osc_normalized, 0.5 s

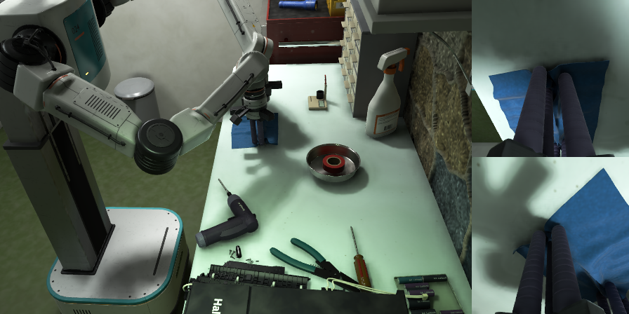R 605 -13 14, 4 -5 -100, -99 -14 -4, 12. L 593 138 14, -4 5 -100, 99 14 -4, 20. Camera 690 -1130 808, -12 79 -61, 99 9 -7

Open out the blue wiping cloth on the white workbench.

[0.012, 0.004, 0.035, 0.116, 0.016, 0.317, 0.93, -0.003, 0.001, 0.041, -0.120, -0.024, 0.314, 0.93]
